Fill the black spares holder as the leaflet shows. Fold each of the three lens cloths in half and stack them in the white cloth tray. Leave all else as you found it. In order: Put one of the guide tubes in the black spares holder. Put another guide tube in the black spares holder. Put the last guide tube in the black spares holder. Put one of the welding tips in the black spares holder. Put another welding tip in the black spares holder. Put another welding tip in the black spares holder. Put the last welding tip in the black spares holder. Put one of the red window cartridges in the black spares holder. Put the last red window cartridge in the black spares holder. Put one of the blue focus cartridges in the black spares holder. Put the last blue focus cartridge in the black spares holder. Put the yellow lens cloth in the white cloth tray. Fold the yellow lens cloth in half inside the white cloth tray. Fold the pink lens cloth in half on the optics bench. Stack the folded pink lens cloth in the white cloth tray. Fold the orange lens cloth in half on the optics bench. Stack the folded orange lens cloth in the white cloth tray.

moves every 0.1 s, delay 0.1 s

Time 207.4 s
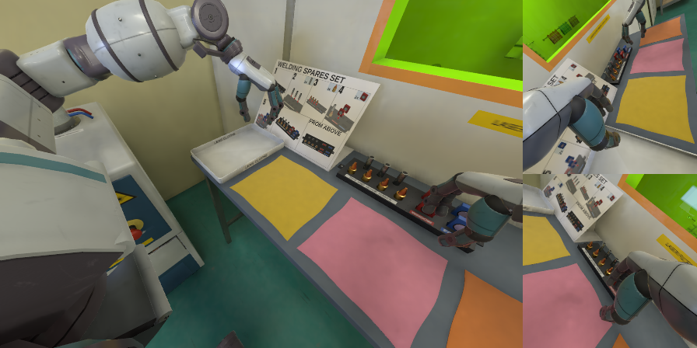C546 R589583294501600503530497595050t521523653i530593655m506593654e635554168 L497566378500600499401500513050t521477653i530407655m505407654e368531346 E548545

Re496489494 L500499500e497482497
R500500500e497491495 L499500499e498485498
Re497492496 Le498487498
L500500500
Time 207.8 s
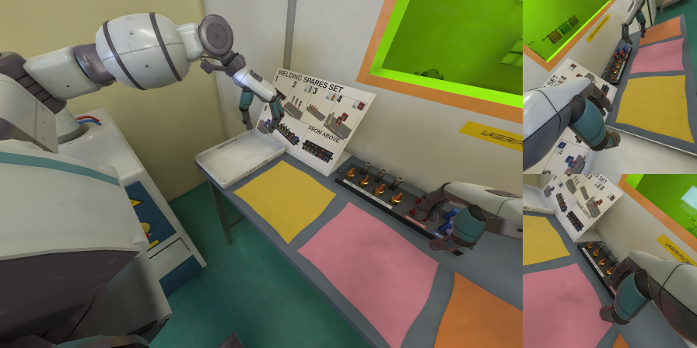C546 R591590296501600503530496595050t521523653i530593655m506593654e635557167 L498573379500600499401500513050t521477653i530407655m505407654e368533346 E548545

Re499496498 L500499501e499494499
hold
hold
hold
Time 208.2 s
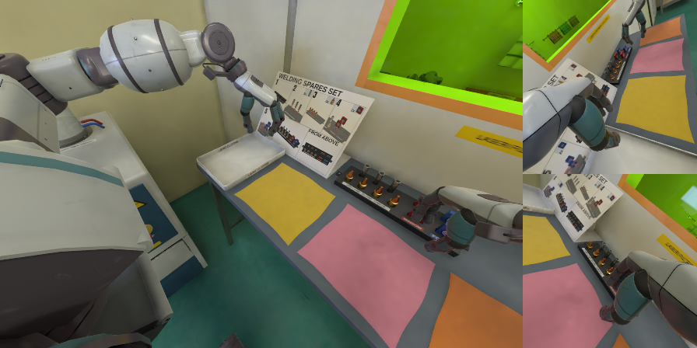C546 R591593296501600503530496595050t521523653i530593655m506593654e635558167 L499576380500600499401500513050t521477653i530407655m505407654e368533346 E548545

hold
R496499501500498500500t500502500i500498500m500498500 L502500499500501500500t500498500i500502500m500502500
R491500503500497500500t500505500m500499500 L504502498500502500500
R484501506500494500500t500508499i500496500m500499500 L508505496500504500500
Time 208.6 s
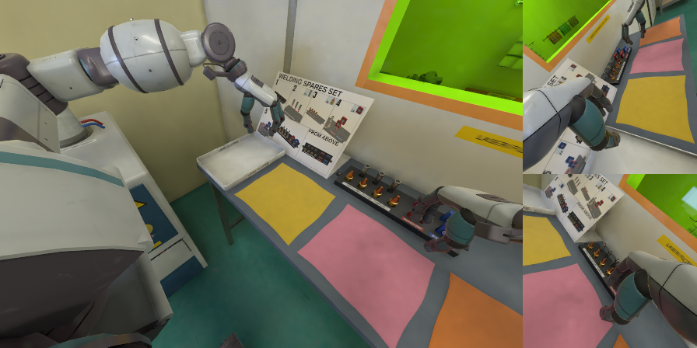C546 R590593296501600503528496596048t521524653i530592655m506593654e635559167 L499576379500600499401500514048t521476653i530408655m505408654e368533347 E548545

R479502509500492500500t500500499i500499500m500499500 L511507495500505500500
R471503512500489500500t500497500 L514509493500507500500
R465503514500488500500 L516511492500509499500
R460504515500486500500e499503530 L519513490500510499500
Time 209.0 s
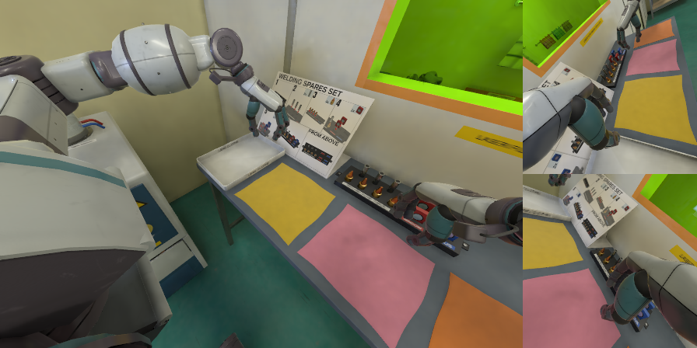C546 R579594301501600504514496599045t521525653i530591655m506591654e635561176 L505579376500600500403500524046t521475653i530409655m505409654e373535351 E548545

R458504516500485500500e498502533 L520513490500510500500
R458503516500485500500e497503534 L520513490500510500500
R457503517500485501500e496506535 L520514490499510500500
R458503516500485501500e494505536 L520514490499511499500
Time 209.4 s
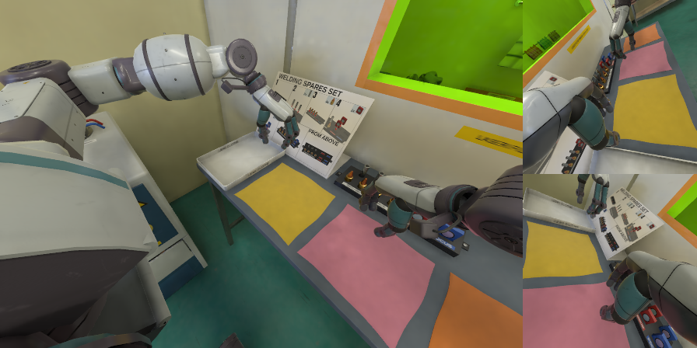C546 R564596307501600503496497600046t521524653i530591655m506591654e635562186 L512584373500600499407501536046t521475653i530409655m505409654e379537355 E548545

R458504517500485500500e493505537 L520513489500511499500
R458504516500485500500e492505537 L520513489500510499500
R457504516500484501500e490506537 L520513489500510500500
R457504516500485501500e489504537 L521513490500510500500
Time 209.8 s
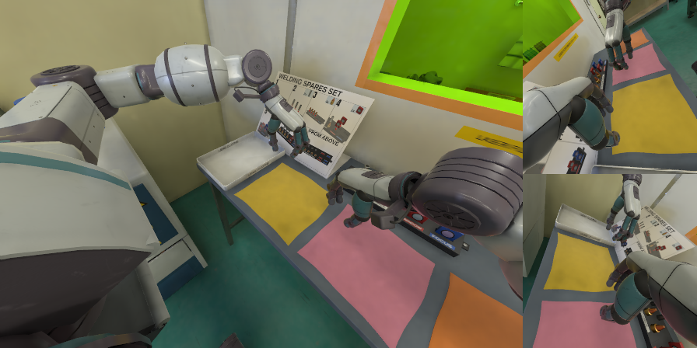C546 R547597313500600503475497597046t521524653i530591655m506591654e632563202 L520590368501600499413502549046t521475653i530409655m505409654e387541360 E548545

R458503517500485501500 L521513490500510499500
R458503516500485500500 L520514490500511499500
R458504516500485500500 L519514490500511500500
R457504516501485500500 L520514490500510500500
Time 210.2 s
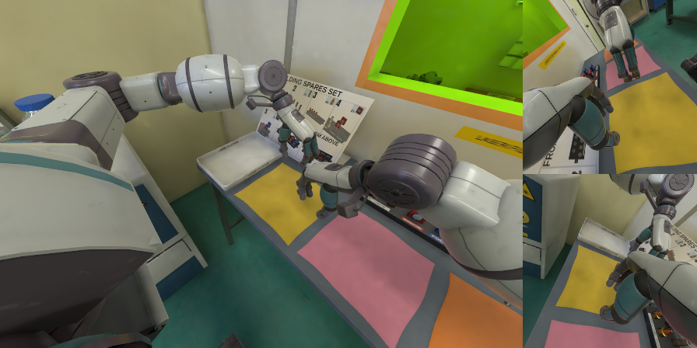C546 R530599320499600502455498589046t521524653i530591655m506591654e627565218 L528595364501600499421502562046t521475653i530409655m505409654e397545365 E548545

R457504517500485501500 L519515490500510499500
R457504516500485501500e480501538 L516518492500510499500
R458505516500486501500 L512521494500510500500
R464513513501491500500 L508524496500506500500
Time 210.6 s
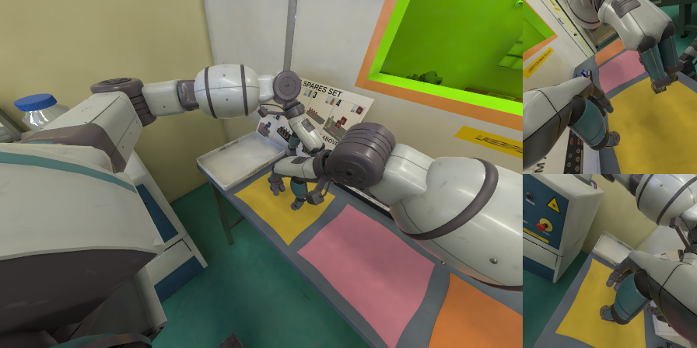C546 R512600326499600502438498578046t521524653i530591655m506591654e619566234 L535602360502600498431503572046t521475653i530409655m505409654e406550368 E548545

R473522511 L504523498e505505501
R484527506500499500500 L501519499e501502500
R494525502 L500515499
R499519500 L500511500
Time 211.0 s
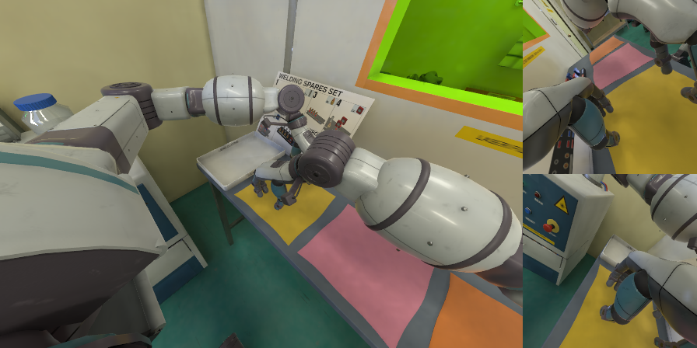C546 R503609330499600501433498574046t521524653i530591655m506591654e613570243 L537610359501600498433503575046t521475653i530409655m505409654e410552369 E548545

R500513499 L501508500
R500506500
R500503500
hold
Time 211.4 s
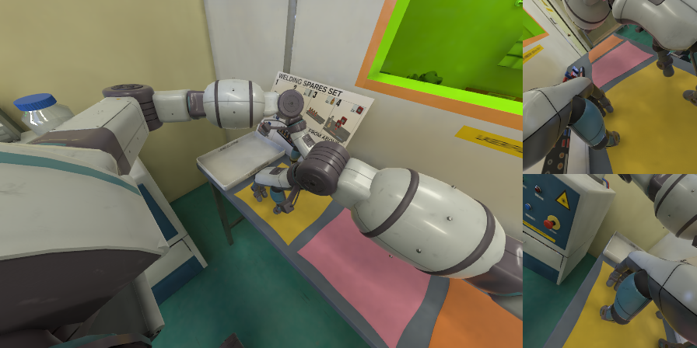C546 R503613330498600502433498574046t521524653i530591655m506591654e612574242 L537613359502600498433503574046t521475653i530409655m505409654e410553369 E548545

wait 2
R500502500 L500503500
R500505500 L499505500
R500507500 L500506500
R500506500 L500505500
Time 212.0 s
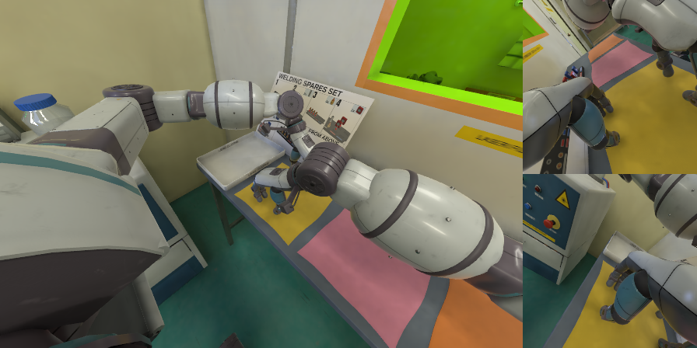C546 R503614330498600502433498574046t521524653i530591655m506591654e612575242 L537614359502600498433503574046t521475653i530409655m505409654e410554369 E548545

R500504500 L500504500
R500503500 L500503500
R500503500 L500503500
L500503500
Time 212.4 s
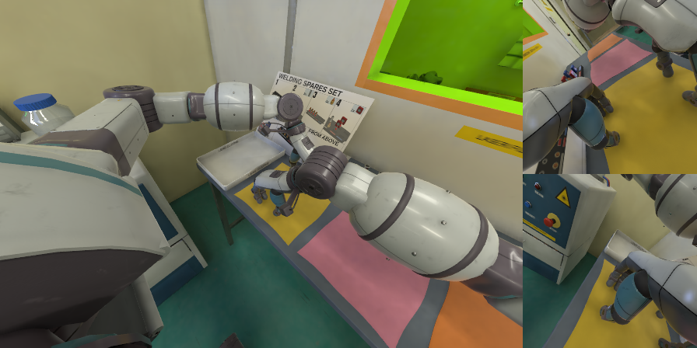C546 R503616330498600502433498574046t521524653i530591655m506591654e611576241 L537616359502600498433503574046t521475653i530409655m505409654e410554369 E548545

R501502501 L500504500
R501503501 L500503500
hold
hold
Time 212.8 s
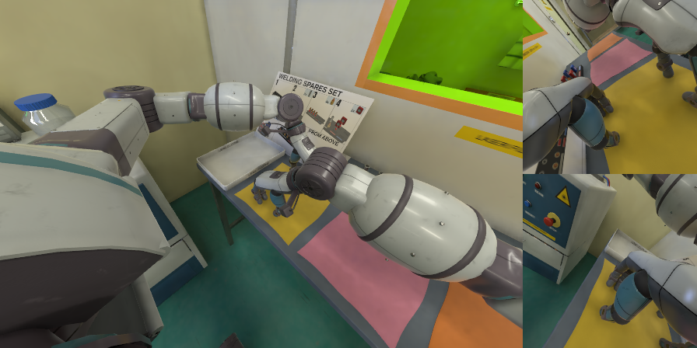C546 R503617330498600502433498574046t522525653i530591655m506591654e612576241 L537616360501600499433502574046t521475653i530409655m505409654e410554369 E548545

hold
R500503501500500500500 L500504500500501500500
R499503501499500499500t499500500 L501504500501501501500
R499503501498500498500 L501504500501500502500
L501504500501500502500
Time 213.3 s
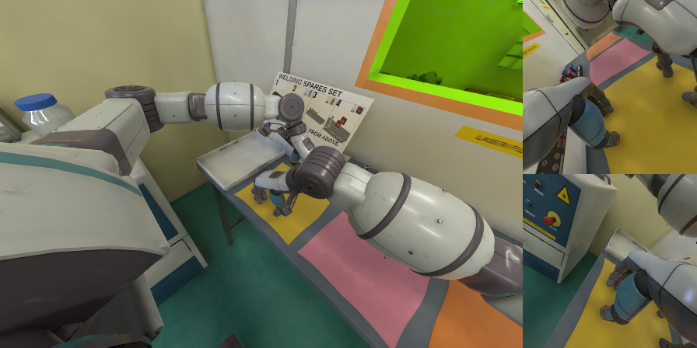C546 R503617331500600500433500574046t521524653i530591655m506591654e611576242 L537616360501600500434501575046t521476653i530410655m505409654e411554370 E548545

R500503501499500499500 L500504500i500499500
Rt500501500 L500504500501500501500
Ri500501500
Li500498500
hold
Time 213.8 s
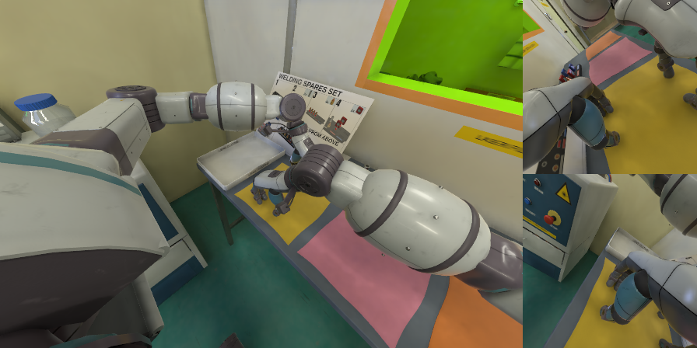C546 R502617331501600500433501574045t521525653i530590655m506591654e611575243 L537616359499600500434499575046t521475653i530409654m505409654e411554370 E548545

L500503501
Ri500501501
Li500498501
Lm501500500
R500504500i500502500
Li500497500
R501504500t500503500i500497500m500497500 Lt500496500i500503500m500503500
R501504500500500500500t500507500i500496500m500493500 Lt500495500i500505500m500507500
Rt500505500m500495500 Lt500495500i500507500m500506500
R501503500500500500500t500504500i500495500m500495500 Lt500495500i500505500m500505500
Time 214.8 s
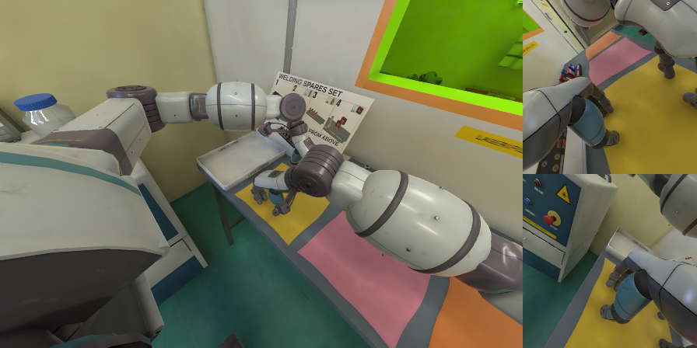C546 R502617331500600500433500574041t521528653i530590655m506588654e611575243 L537616359499600500434499575041t521473653i530410655m506411654e412554370 E548545

Rt500504500i500499500m500495500 L499504501t500496500i500501500m500505500
Rt500505500m500496500 Lt500496500
Rt500505500 Lt500497499i500505499m500501500
R500504500t500505499i500495499 Lt501488497i500512498m500503499
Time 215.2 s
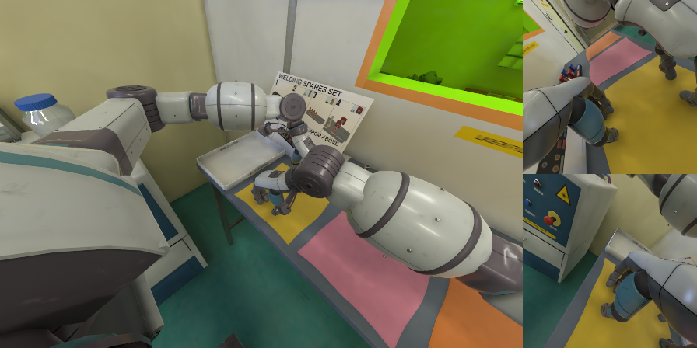C546 R503617331500600500433500574035t521530654i530589655m506582654e611575243 L537616359500600500433500575032t522468653i530411655m506418654e411554370 E548545

Rt501514497i500489498m500496499 Lt500499500i500501500m499500500
Rt502523494i499484497m500494498 Lt500496499i500505499m500502499
Ri499487497m500494498 Lt499505501i500499500m500499500
Rt501512497m500496499 Lt500499500i500503500m500501500
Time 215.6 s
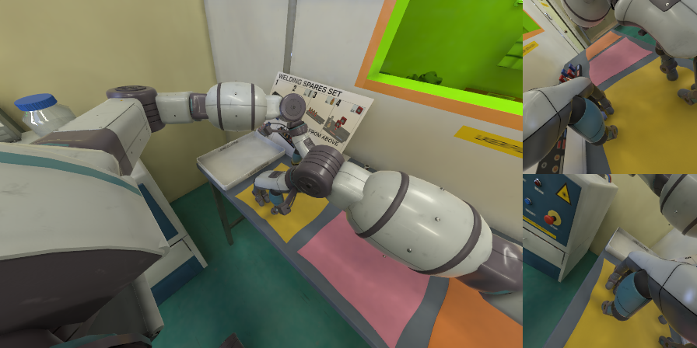C546 R503617331500600500433500574013t522544650i530579653m506577653e611575243 L537616359500600500433500575024t522462652i530414654m506420654e411554370 E548545

Rt501503500i500497500 L499503501t500494499i500508499m500502500
Rt501497501i501501501m500499501 Lt501487497i500511498m500504499
Rt501496502i501502501 Lt500503501i500501500m500499501
Rt501495502i500502501 Lt499509502i500501501m500497501
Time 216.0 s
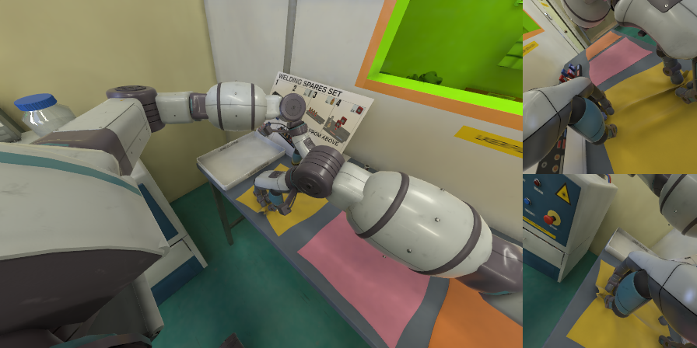C546 R503617331500600500433500574006t521548650i529575652m506575653e611576243 L537616359499600500433500575017t522457651i530418654m506422654e411554370 E548545

Rt500495502i500503501
Rt500495502m500500501 Li500501501
R500502500t500495502
Rt500494502i500503502 Li500501500
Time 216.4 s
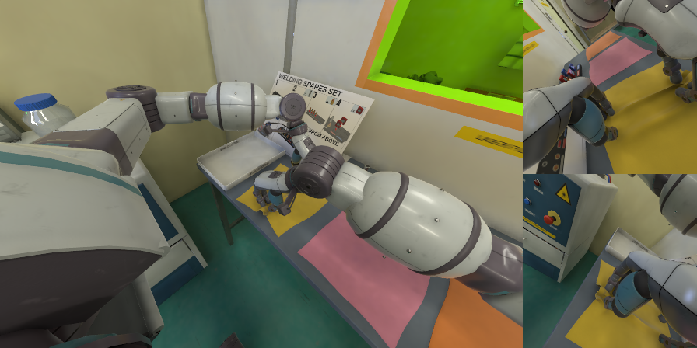C546 R503617331500600500433500574009t521545652i530577653m506574654e611576243 L537616359499600500433499575026t521465653i530419655m506419654e411554370 E548545

Ri500502501
hold
Rt500496501
hold
Li499501499
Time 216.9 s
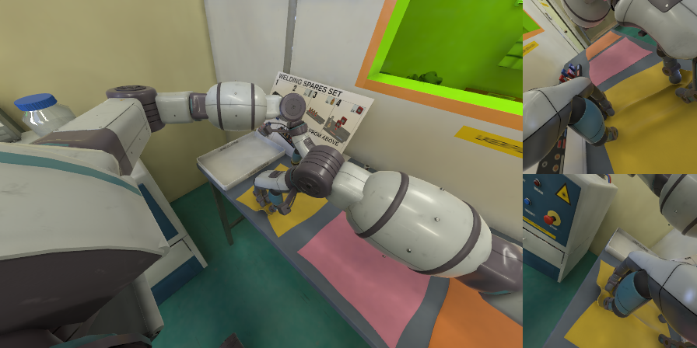C546 R503617331500600500433500574011t521544652i530577654m506574654e611575243 L537616359499600500433499575026t521466653i530419655m506419654e411554370 E548545

Rt501496501 Lt500502500i499499499m500498500
Lt500505500i500495499m500494500
Lt500509500i500490500m500489500
L500504501500500500500i500488500m500487500
Lt501508500i500488500m500488500
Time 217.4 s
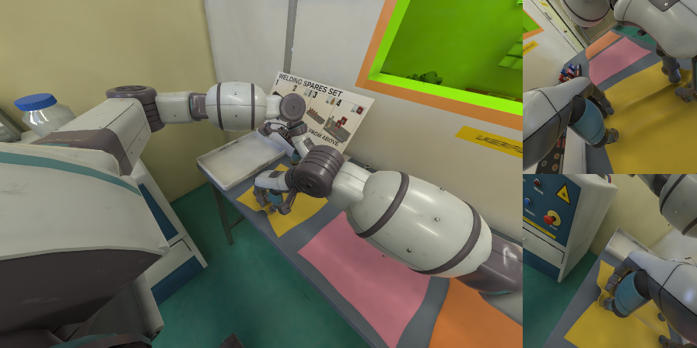C546 R503617331500600500433500574012t521543652i530577654m506574654e611575243 L537616359499600500433499575038t521471653i530413653m506411654e411554369 E548545

Lt501507500i500490501m500491501
Li500492501
Li500492501m500494501
Lt500496500i500498501m500498501
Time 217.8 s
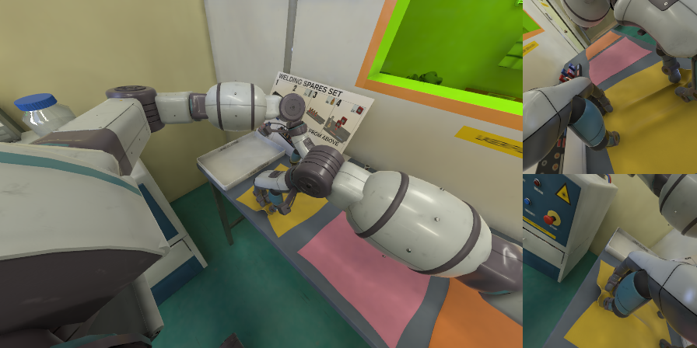C546 R503617331500600500433500574012t521543652i530577654m506574654e611575243 L537616360500600500433500575049t522476653i530408654m506405654e411554369 E548545

Lt500489499i500503500m500501500
Lt501483498i500507500m500504500
Lt501484497i500508499m500504499
L499504501500500500500t500491499m500503500
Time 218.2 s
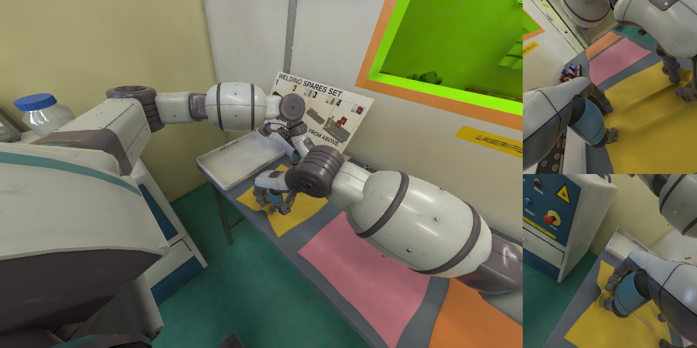C546 R503617331500600500433500574012t521543652i530578654m506574654e611575243 L537616359500600500433500575035t522464652i530410654m506407654e411554370 E548545

L499504501t500499500i500504500m500502500
Lt499505502i500502501m500501501
L499504501
Lt499505501
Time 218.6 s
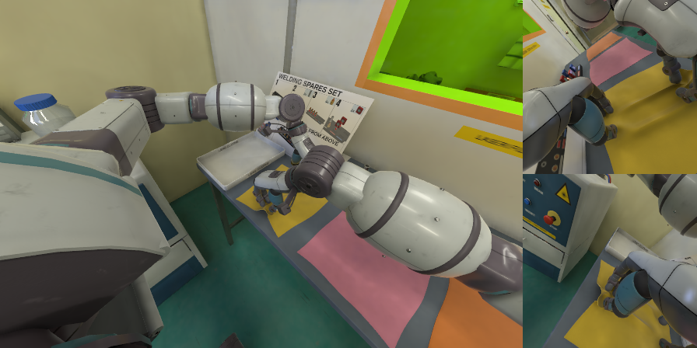C546 R503617331500600500433500574012t521543652i530578654m506574654e611575243 L537616359501600499433501575031t522462652i530411654m506409654e411555369 E548545

Lm500501500
hold
Lt500501501i500501500
Lt500501501
hold
Lt500502500
Rt501497501
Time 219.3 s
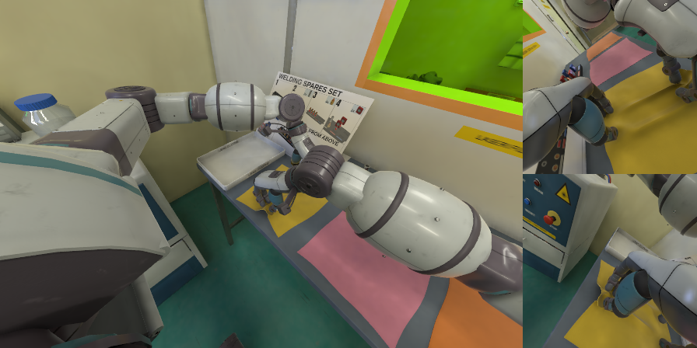C546 R503617331500600500433500574012t521543652i530578654m506574654e611575243 L537616359500600499433501575034t521465653i529411655m506410654e411555370 E548545

Rt501503500i500496500m500498500 Lt501495499i500505499m500502500
Rt502511497i500491498m500495499 L499504501t501487497i500511498m500505499
R500504500t503519494i500486496m501493497 Lt502479494i500516496m500507498
Rt502518493i500487495m501493497 Lt502483494i500516496m500506498
Rt502512495i500491497m500495498 Lt501489496i500511497m500505499
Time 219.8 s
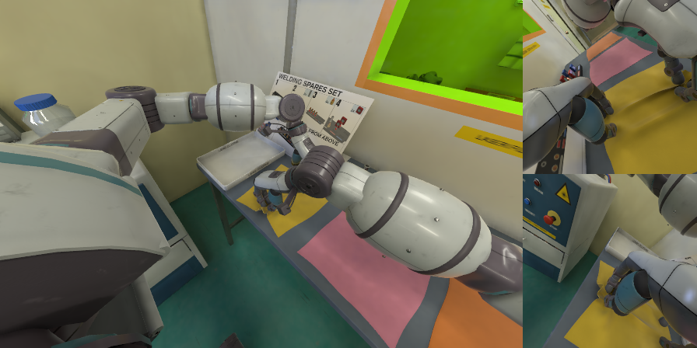C546 R502618331500600500433500574000t522552650i530571653m506570653e611576243 L537616359500600499433501575017t522454650i529418653m506415653e411555369 E548545

Li500506499m500504500
Rm500496499 Lt500496500m500503500
Rt501511496i499490497m500495499 L500503501i500504500m500503500
R500503499 Lt500495499i500505499m500503500
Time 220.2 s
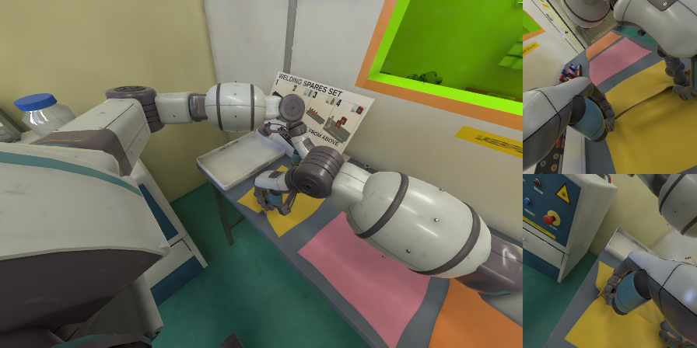C546 R503618331500600500433500574000t522554649i530571653m506568653e611576243 L537616359500600500433500575001t523445647i529427651m506420652e411555369 E548545

Rt502512496 Lt500494499i500507499m500504500
Ri500489497m501495498 Lt500493498i500507498m500504500
Rt502513495i500489496 L499504500i500508498m500504500
Rm501494498 Lt501492497i500509497
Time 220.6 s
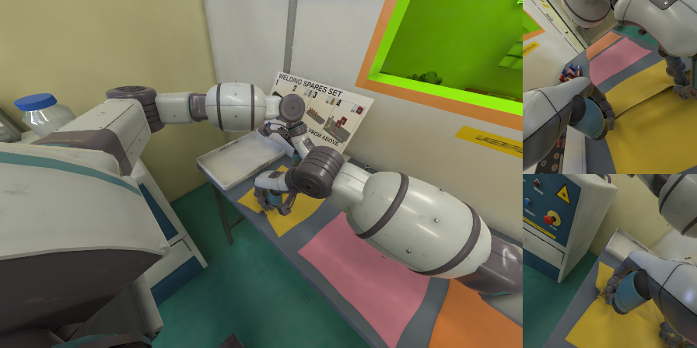C546 R503617331500600501433500574000t522554650i530570653m506567653e611576243 L537616359500600500433500575000t523444648i530427652m506424652e411555369 E548545

Rt502513495i500489496 Lm500503499
L499503500t501491497i500510497
Rm500494497
Ri499488496
Rt502513495 Lt500491497i500511497m500502500
hold
Rt502514495i500488495m501493497
Lt500489496i499512496m500503499
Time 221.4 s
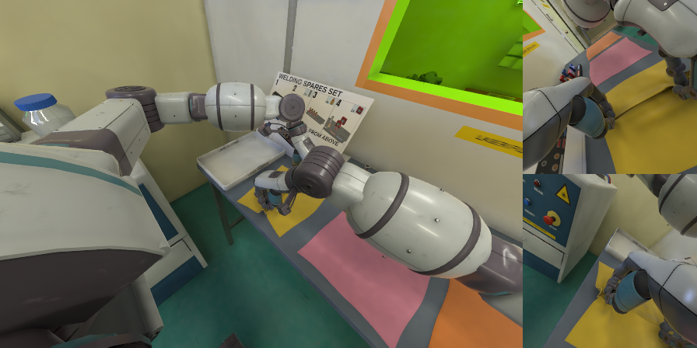C546 R502617331500600501433499574000t522554650i529569654m506567654e611576243 L537616359500600500433500575000t523443649i530427653m506427652e411555369 E548545

hold
R500502499 L499503501
R500500499 L500501501t501488495i500512496
R500498499 L500498501m500502500
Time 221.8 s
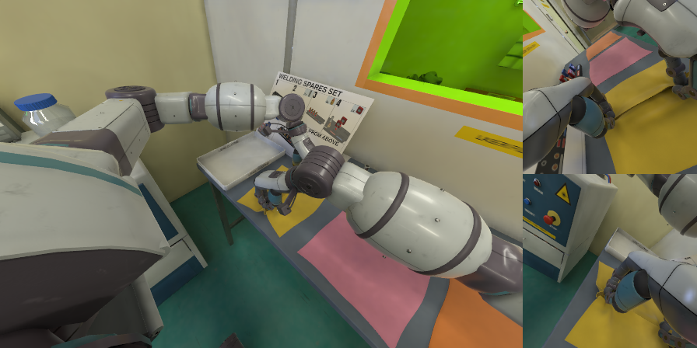C546 R503617331500600500433500574000t522555650i530566652m506567654e611576242 L537616359500600500433500575000t523443650i529428653m506428652e411555369 E548545

R500496500 L500496500i500512496
R499493500 L500493500m500502500
R499491500 L500491500
R500489500 L500489500i500511496
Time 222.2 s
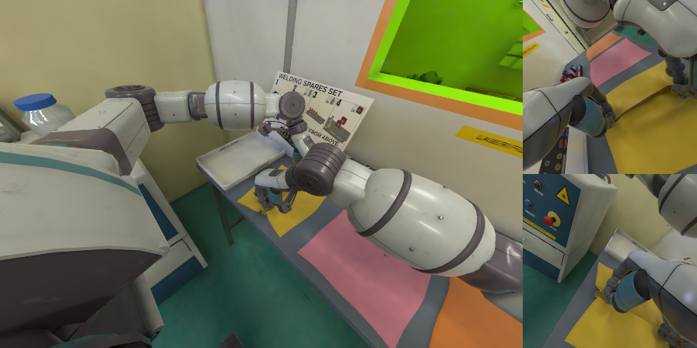C546 R502615330500600500433500574000t522555650i530567653m506566654e611575243 L537614359500600500433500575000t521441649i530430653m506430652e411554369 E548545

R500488500 L500488500t503490496
R500486500 L500486500t500513504i500496501m500496502
R500489500 L500489500t500509504i500500501m500499502
Lt500507504i500501501m500501502
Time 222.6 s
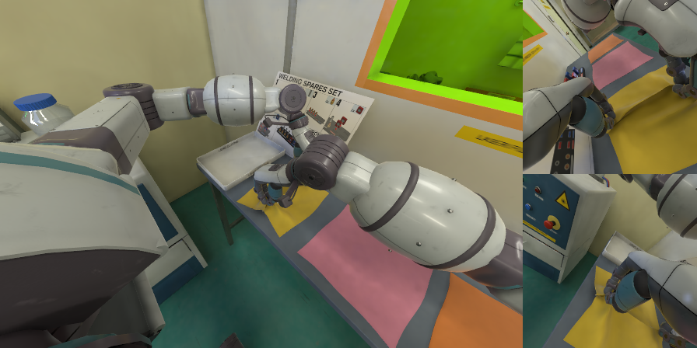C546 R502610330500600500433500574000t522555650i530567653m506566654e611572244 L537609359500600500433500575000t521445650i530429654m506429653e411553369 E548545

Li500503501m500503501
R500500500 Lt501499500i500504500m500504500
L500500500t501499500i500505500m500505500
Lt501496499i500503499m500501500
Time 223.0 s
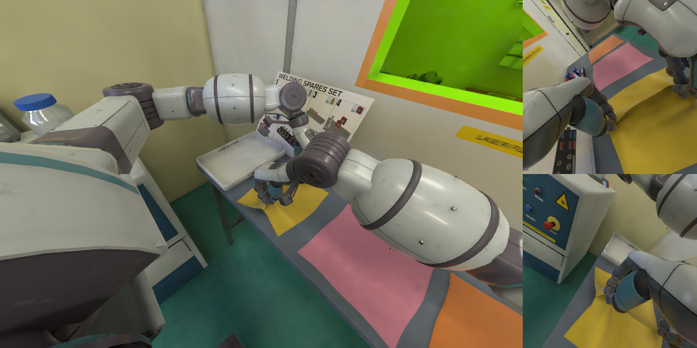C546 R502609330500600500433500574000t522555650i530567653m506566654e611571244 L537608359500600500433500575000t521449653i530432655m506432654e411553369 E548545

Lt501487496i499508497m500502498
Lt501490496i499505497m500499498
Lt500508500i500490501m500487501
Lt501525502i500475501m500478503
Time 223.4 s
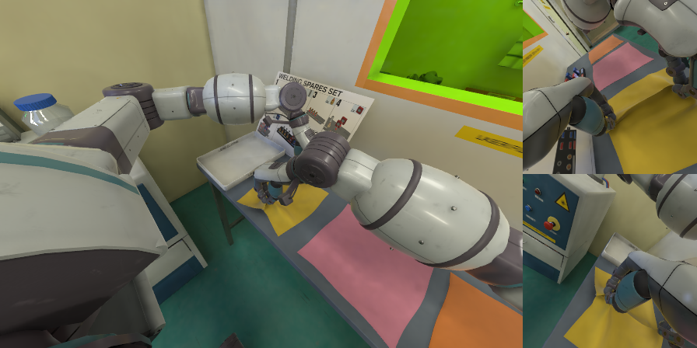C546 R502609330500600500433500574000t522555650i530567653m506566654e611571244 L537608359500600500433500575000t521446652i530432654m506433653e411553369 E548545

Lt501531502i500470501m500475501
Lt500529501i500481500
Lt500518499i500489499m500486499
hold
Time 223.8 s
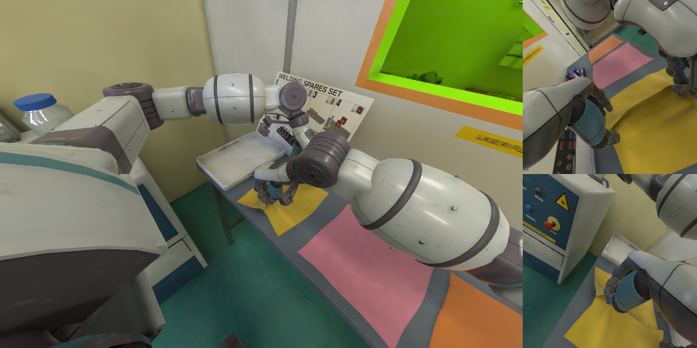C546 R502609330500600500433500574000t522555650i530567653m506566654e611571244 L537608359500600500433500575052t522478654i530404655m506407654e411553369 E548545

hold
hold
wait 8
L499500501
L498501502
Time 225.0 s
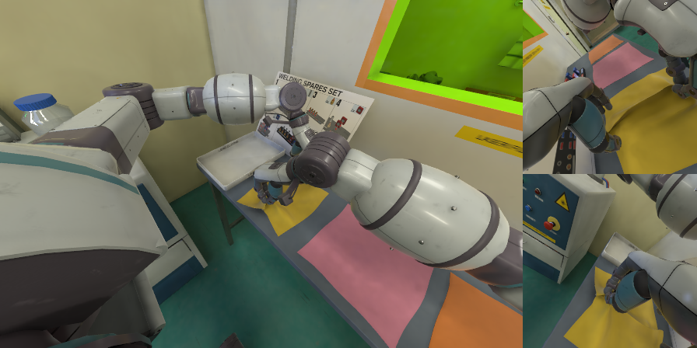C546 R502609330500600500433500574000t522555650i530567653m506566654e611571244 L537608359500600500433500575064t522484653i530400655m506400654e411553369 E548545

L496501503500499500500
L495502503
L495503503500499500500
L495505503500499500500
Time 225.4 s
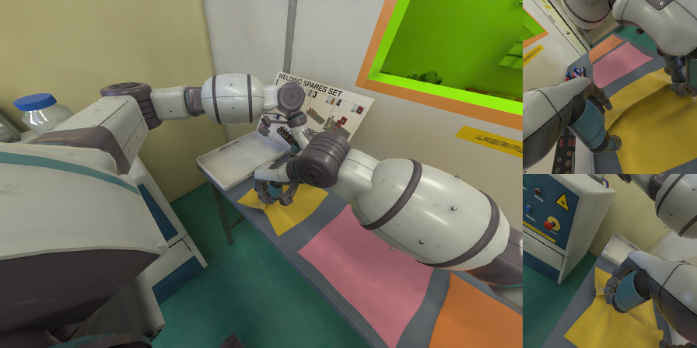C546 R502609330500600500433500574000t522555650i530567653m506566654e611571244 L536608360500600500433500574064t522484653i530400655m506400654e409552369 E548545

L495507504500498500500
L496509503
L498509502501499500500
L500508500501499500500
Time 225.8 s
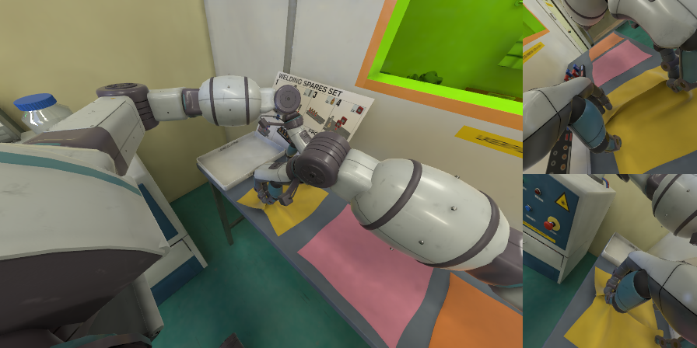C546 R502609330500600500433500574000t522555650i530567653m506566654e611571244 L534611362500600500431500573064t522484653i530400655m506400654e407553368 E548545

L500507500
L500506500500499501500
L499504500
L500503500500499500500
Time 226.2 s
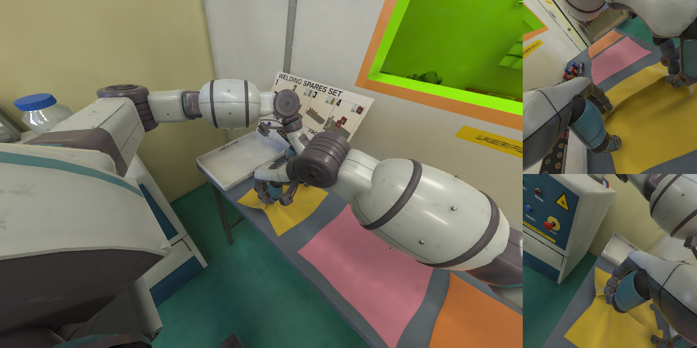C546 R502609330500600500433500574000t522555650i530567653m506566654e611571244 L534614362499600501430499572064t522484653i530400655m506400654e407553368 E548545

hold
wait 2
L500500500
L500502500
L500504500
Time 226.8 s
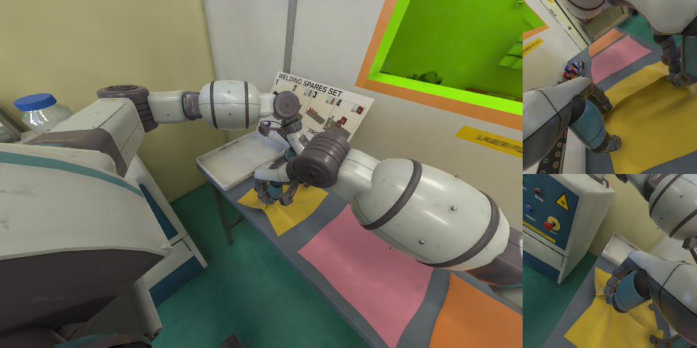C546 R502609330500600500433500574000t522555650i530567653m506566654e611571244 L534615362499600501430499571064t522484653i530400655m506400654e407554368 E548545

L500505500
L500504500
hold
Li500499500
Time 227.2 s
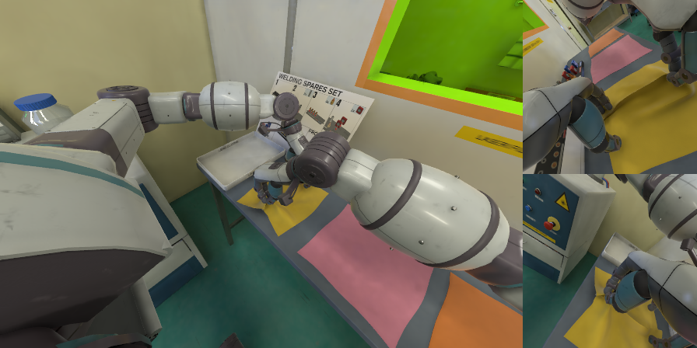C546 R503609330500600500433500574000t522555650i530567653m506566654e611571244 L534616362500600500430500571063t522484653i530401654m506400654e407554368 E548545

hold
L500504500m500499501
hold
hold
Li500498500
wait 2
Lt500496500i500503500m500502501
L499504501500500501500t500495500i500505500m500504500
Lt500495500
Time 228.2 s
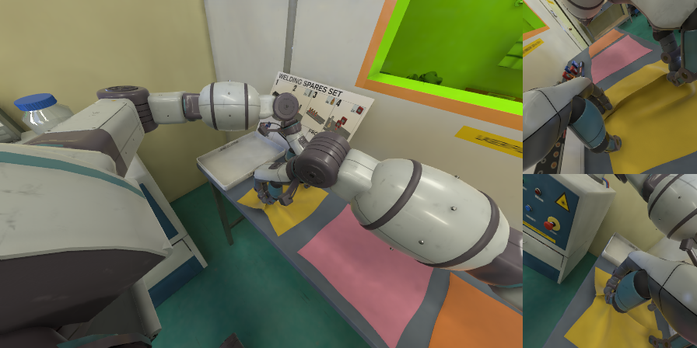C546 R503609330500600500433500574000t522555650i530567653m506566654e611572244 L534616362500600500430500571063t522484653i530401654m506400654e407554368 E548545

L499503501t500495500i500505500m500504500
Li500505500m500500501
L499504501t500496500
Li500505500
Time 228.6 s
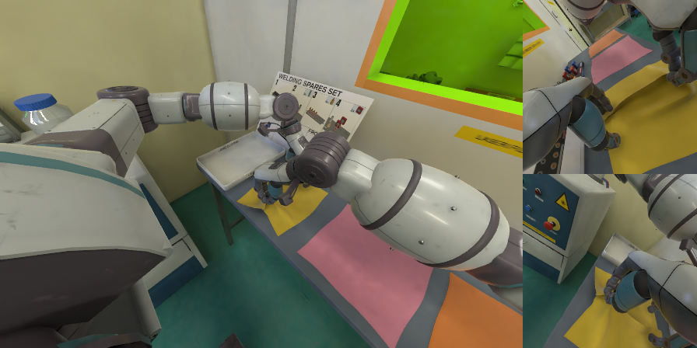C546 R502609330500600500433500574000t522555650i530567653m506566654e611572244 L534616362501600500430501571054t522478653i530406654m506401654e407554368 E548545

Lt499497500i500504500
Lt499497500i500505500
L499504501t500497500i500505500
Lt500497500i500505500
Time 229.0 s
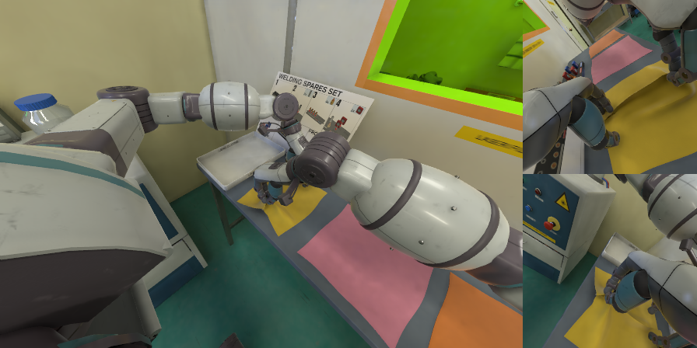C546 R503609331500600500433500574000t522555650i530567653m506566654e611572244 L534616362501600500430501571050t521475653i530409655m506401654e407554368 E548545

Lt500497500i500506500
L499503501t500497500i500507499
L499504501t500497500m500499500
Lt500497500i500508499
Lt500497500
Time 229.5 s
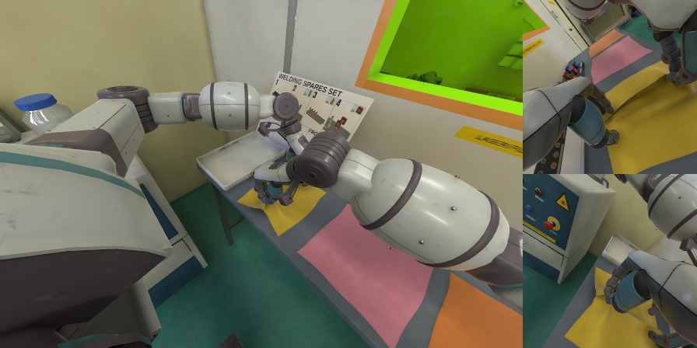C546 R502609330500600500433500574000t522555650i530567653m506566654e611571244 L534616362500600500430501571044t521472653i530412655m506401654e407554368 E548545

Lt500496500i500501500
L499503501t500496500
Lt500496500
L499504501t500496500
Lt500496500
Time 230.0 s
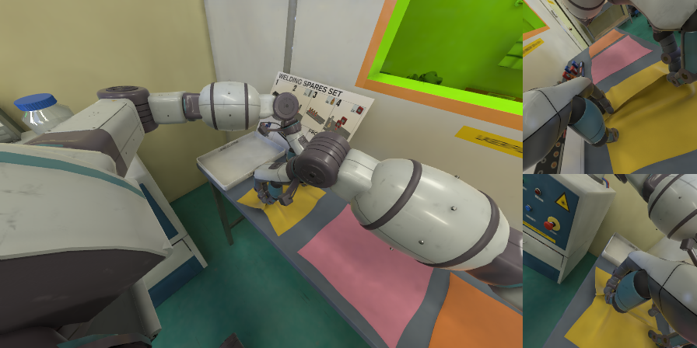C546 R503609331500600500433500574000t522555650i530567653m506566654e611572244 L534616362500600500430500571041t521468654i530412655m506400654e407554368 E548545

Lt500495500
hold
L500503500t500498499
Lt500491498i500507499m500503500
L500504500t501483495i500513497m500506499
Lt502477493i500517496m500508499
Li500515496m500507499
